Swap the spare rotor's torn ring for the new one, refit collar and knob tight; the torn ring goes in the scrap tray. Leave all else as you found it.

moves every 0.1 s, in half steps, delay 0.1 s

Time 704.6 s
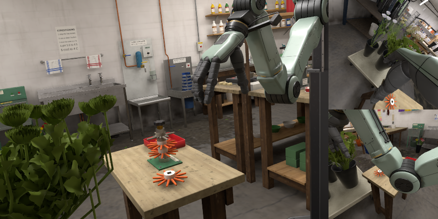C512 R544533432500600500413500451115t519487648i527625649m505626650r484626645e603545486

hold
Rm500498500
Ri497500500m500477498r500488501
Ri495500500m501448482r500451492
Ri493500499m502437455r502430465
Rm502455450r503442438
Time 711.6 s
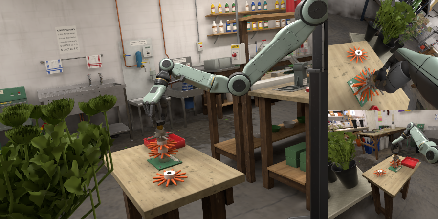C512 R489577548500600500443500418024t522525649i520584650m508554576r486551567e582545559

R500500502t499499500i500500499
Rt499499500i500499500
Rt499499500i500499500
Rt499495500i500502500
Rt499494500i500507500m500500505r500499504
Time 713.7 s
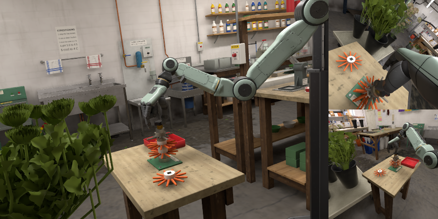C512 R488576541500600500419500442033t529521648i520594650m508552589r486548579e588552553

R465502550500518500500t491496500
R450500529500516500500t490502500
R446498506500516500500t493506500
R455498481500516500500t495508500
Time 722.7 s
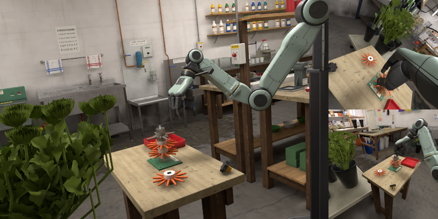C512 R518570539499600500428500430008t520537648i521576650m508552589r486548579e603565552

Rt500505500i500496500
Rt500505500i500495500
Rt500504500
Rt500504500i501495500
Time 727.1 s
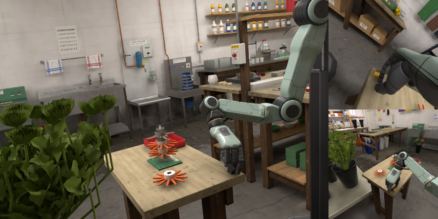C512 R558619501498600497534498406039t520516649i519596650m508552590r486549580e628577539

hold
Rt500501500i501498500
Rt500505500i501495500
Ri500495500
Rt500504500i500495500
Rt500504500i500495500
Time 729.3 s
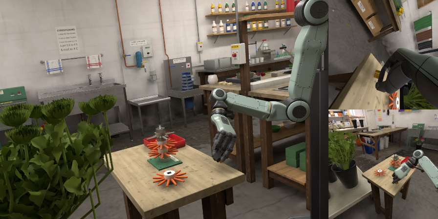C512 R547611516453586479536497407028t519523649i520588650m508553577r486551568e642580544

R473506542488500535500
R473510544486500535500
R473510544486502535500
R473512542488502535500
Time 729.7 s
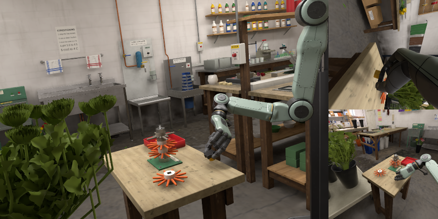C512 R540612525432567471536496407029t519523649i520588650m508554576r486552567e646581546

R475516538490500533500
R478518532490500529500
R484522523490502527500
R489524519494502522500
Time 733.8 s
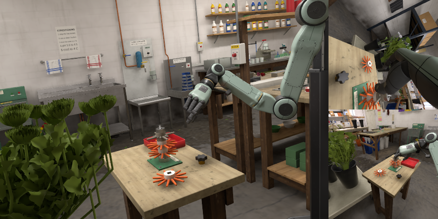C512 R522575537450587499467480408036t520518649i520594650m508552589r486549579e626576550

R447480516492524474500
R441484518492524474500
R435490520494526474500
R433494521494526474500
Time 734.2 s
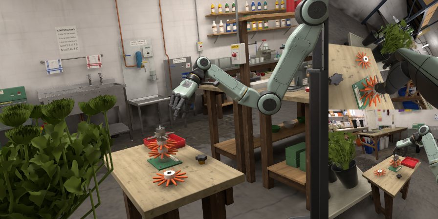C512 R512572540467594502449484416037t520518649i520595650m508552589r486549579e614571552

R433494521494524474500
R433494521494524474500
R433496521494526474500
R443504518495522478500
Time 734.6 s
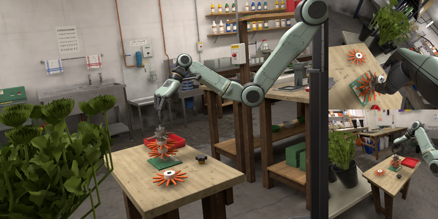C512 R498571545488599502431493428037t520518649i520595650m508552589r486549579e597560555

R457516515497518482500
R473534510499512490500
R484550505
R494552502
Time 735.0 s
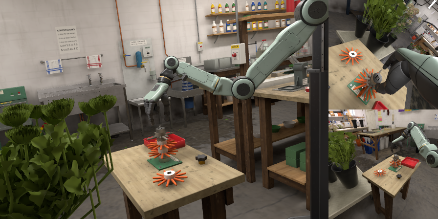C512 R489578548501600500423501437037t520518649i520595650m508552589r486549579e588552556

R500542500500500502500t500501500i500499500
R502526500t500504500i500496500
R500510500t500507500i500492500
R500502500t500510500i500490500
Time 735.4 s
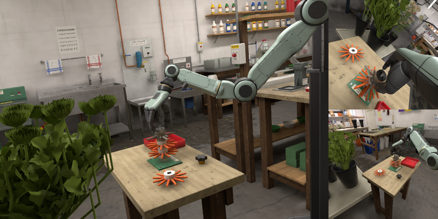C512 R489584548500600500423500437031t520521649i520591650m508552589r486549579e590554556

Rt500511500i501489500
Rt500510500i501489500
Rt500500499i500498499
Rt501505498i501493498m500500498r500500498
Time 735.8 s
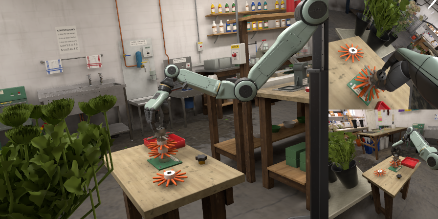C512 R489584548500600500423500437022t519527649i520584651m508552589r486549579e590554556

Rt501512497i501488497m500499496r500500496
Rt501515497i502486497
R502484500t501516497i502485497m500500496r500500497
R502466500m500500496r500500497
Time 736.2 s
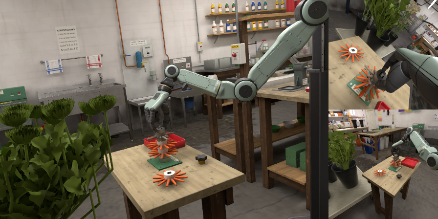C512 R489584548500600500423500437020t519528648i520583650m508552585r486549575e589554556

R500452500m500500496r500500497
R500446500m500500496r500501497
R513454489500502500500m500500496r500501497
R528468476500506500500
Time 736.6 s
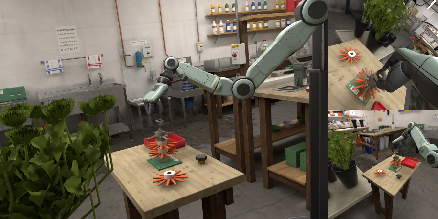C512 R490574548500600500422500437020t519528649i520583650m508552580r486549572e587551556

R549488457500510500500m500501497r500501497
R566506441500512498500
R576516437500514498500
R578518435500514500500m500501499r500501499
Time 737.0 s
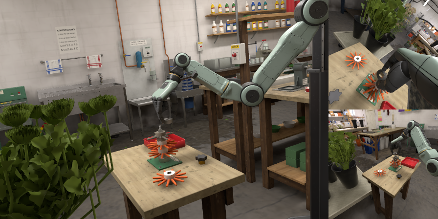C512 R504573536499600500417500445020t519528649i520583650m508553577r486550568e598562549

R578520435500516498500
R576520435500516498500
R572530437500516498500
R568546441498516498500
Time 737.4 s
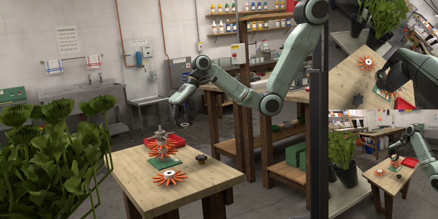C512 R521578521499600500410500456021t519528649i520583650m508554576r486551568e615572541

R553566454498518498500
R538584469500518500500
R521596483500516500500
R508600493500516500500
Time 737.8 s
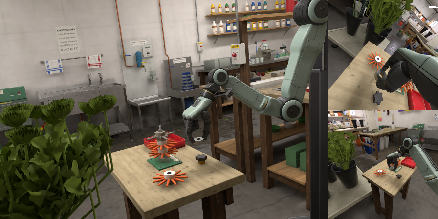C512 R530596514500600500405500468021t519528649i520583650m508554576r486551568e632578538

R502594498500514500500
R500586500500512500500
R500568500500510500500
R500548500
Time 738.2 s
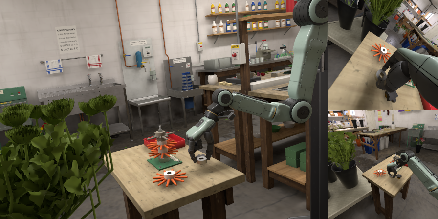C512 R530615514501600500402501478021t519528649i520583650m508554576r486551568e640580539

R500536500
R500530500t502513497i502487497
R500516500t501505499i501495499
R500506500t500499500i500501500
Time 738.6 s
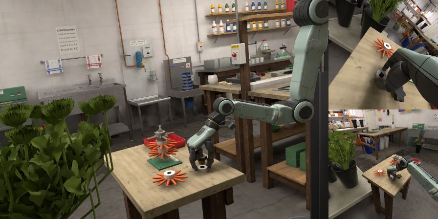C512 R530622514501600500402501478021t520528649i520583650m508554576r486551568e641580539

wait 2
Rt500499500i500501500
Rt500498500i500502500
Rt500494500i500506500m500499503r500499502
Rt500498500i500503500m500499504r500499503
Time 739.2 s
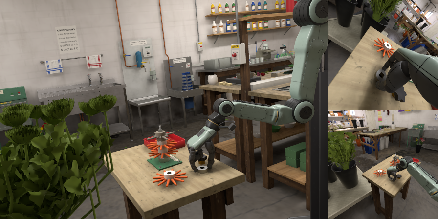C512 R530622514500600500402500478026t519525649i520586650m508554576r486551568e641580539

Rt500498500i500503500m500500507r500499506
Rm500500507r500499507
Rm499500507r500499506
R500492500t500498500i500502500m499500505r500499505
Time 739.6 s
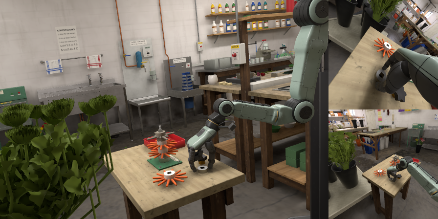C512 R530622514500600500402500478030t519522649i520590650m508553586r486549576e641580539

R500474500t500495500i500504500m500500504
R500450500m500500502
R500428500500502500500r500500501
R500410500
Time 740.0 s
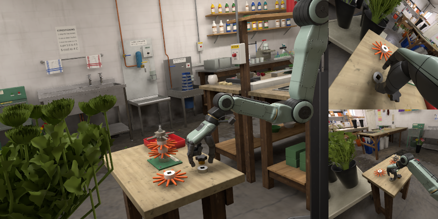C512 R530611514500600500402500479036t519518649i520594650m508553589r486549579e639580539

R500402500
R496400502
R493400509
R481404517
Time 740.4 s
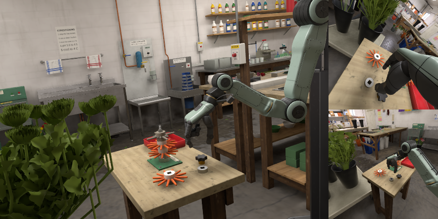C512 R529592514499600500402499479037t519518649i520594650m508553589r486549580e633579538

R464414531
R447432544
R434452555
R428470561500502500500
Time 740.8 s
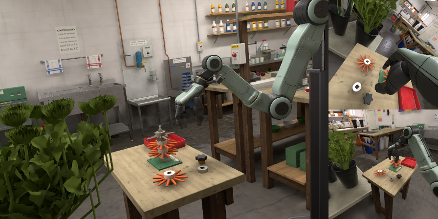C512 R520575522500600500402500479037t519518649i520594650m508553589r486549580e617573538

R424484565
R424492565
R424496565
R426500563
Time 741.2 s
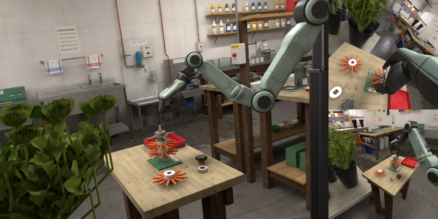C512 R501572538501600500402501480037t519518649i520594650m508553589r486549580e600563545

R432506557
R447520544
R470538526
R489554511
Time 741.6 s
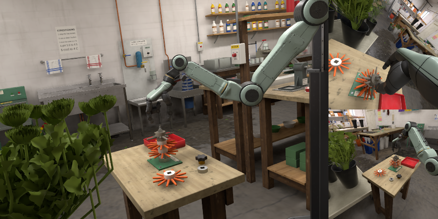C512 R490575547501600500402501480037t519518649i520594650m508553589r486549580e593558549

R498560500
R502554498
R502542498
R500528500t500504500i500497500
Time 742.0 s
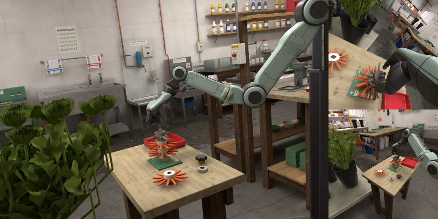C512 R489586548500600500402500480037t519518649i520594650m508553589r486549580e597560550

R500514500t500508500i500493500
Rt500510500i500490500
Rt500511500i500489500
Rt500510500i501489500
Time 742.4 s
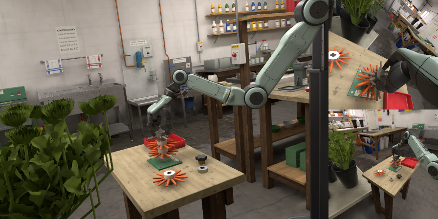C512 R489589548500600500402500480024t519526649i520586651m508553589r486549580e598562549

Rt500500499i500496499
Rt501506498i501491497m500500498r500500498
Rt502513497i502486496m500500496r500500496
Rt501515497i502485497
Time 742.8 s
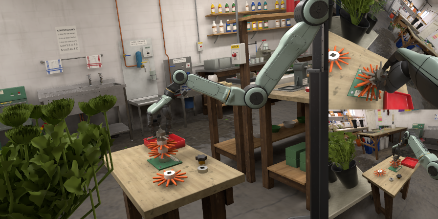C512 R489589548500600500402500480023t520526649i520584650m508553587r486549577e598562549

R502492500t501516497i502485497m500500496r500500497
R500476500m500500496r500500497
R500458500m500500496r500500497
R500448500m500500496r500501497
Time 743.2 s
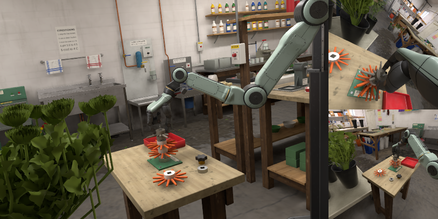C512 R489584548500600500402500480022t520527649i520584650m508553582r487549573e597560549

R502444500m500500496r500501497
R500444500
R500446500m500501497r500501497
R500446502
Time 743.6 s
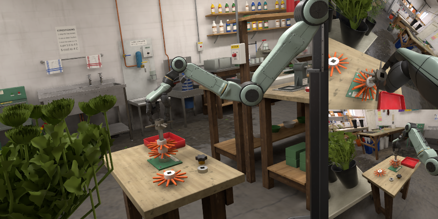C512 R489572548500600500402500480022t520527649i520584650m508553578r486550570e593557550

R499454518
R499476546500502498500r500501498
R497498572500504500500
R496510590500504500500
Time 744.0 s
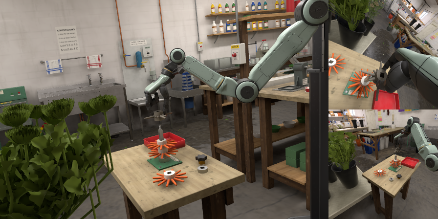C512 R489566557500600500402500481023t520527649i520584650m508554576r486551567e590554555

R497516598500504500500
R497518600500504500500
R499518598500504500500
R499520598500504500500
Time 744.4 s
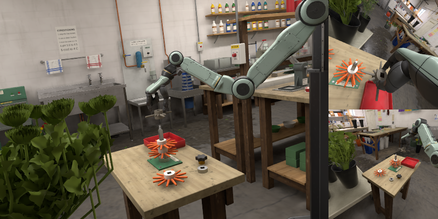C512 R488570579500600500401500484023t520527649i520584650m508554576r486552567e590552565

R497528596500504500500
R496544588500506502500
R499562572502506502500
R499582550502504500500
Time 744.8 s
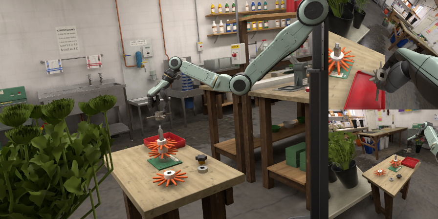C512 R487578597500600499401500487023t520527649i520584650m508554576r486552567e590549572

R500590528502504500500
R501590510502504502500
R500578502
R500554498
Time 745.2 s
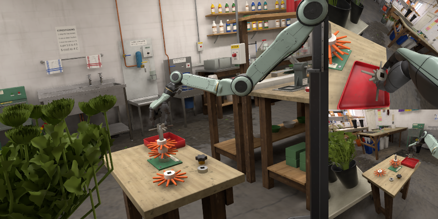C512 R487599603500600500401500490023t520527649i520584650m508554576r486552567e593552574

R502530496
R502512496
R500504498
hold
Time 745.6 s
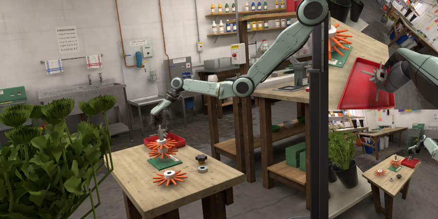C512 R487604603500600500401500490023t520527649i520584650m508554576r486552567e594552573

hold
hold
R506514500
R512532499
R510542499
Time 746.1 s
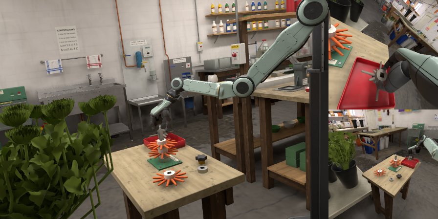C512 R488605603500600500401500490023t520527649i520584650m508554576r486552567e595553573

R504542500
R500534500
R500524500t500511498i501488498
R500512500t500504499i500496499
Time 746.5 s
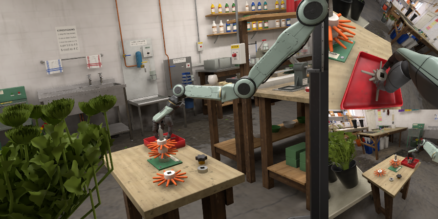C512 R489614603500600500401500490023t520527649i520584650m508554576r486552567e596554573

Rt500499500i500501500
R500500500
Rt500499500
Ri500501500
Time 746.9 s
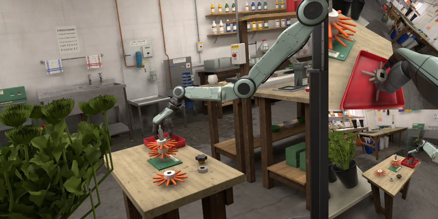C512 R489616603500600500401500490025t519525649i520586650m508554576r486552567e596554573

Rt500497500i500503500
Rt500499500m500499503r500499503
Rt500497500i500503500m500499504r500498504
Rt500499500m500500507r500499506
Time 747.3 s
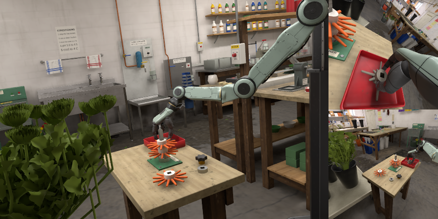C512 R489616603500600500401500490028t519523649i519589650m508553579r486550570e596554573

Rm500500507r500499507
Rm500500507r500499507
R502486500t500497500i500503500m500499505r500499505
R502466500m500500503r500499503
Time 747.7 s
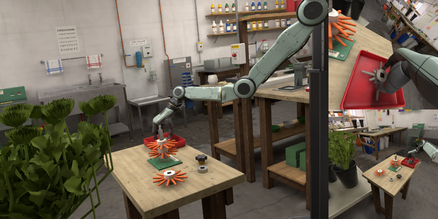C512 R489614602500600500401500490031t519522649i520591650m508552587r487549578e596554573

R500438500m500500502
R500414500r500500501
R500400498
R499394492
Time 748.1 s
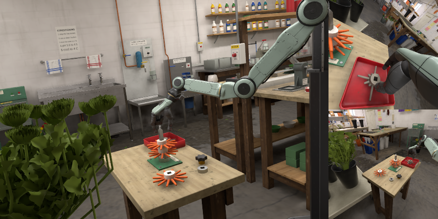C512 R489597602499600500400499490034t519520649i519593650m508552589r487548579e595554573

R499394480
R502398464
R502414442
R502432420
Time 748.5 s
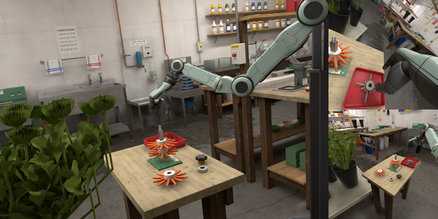C512 R489576595499600500400499490034t519520649i519593650m508552589r487548580e592552571

R503452404
R505474395498502498500
R507488391
R504494389
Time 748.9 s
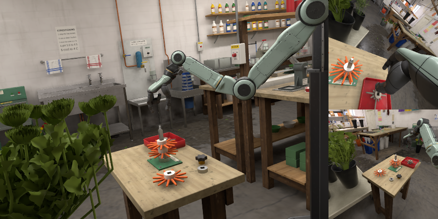C512 R490568572499600500400499491034t519520649i519593650m508552589r487548580e592555560

R505500391
R505500391
R507500391
R507500391
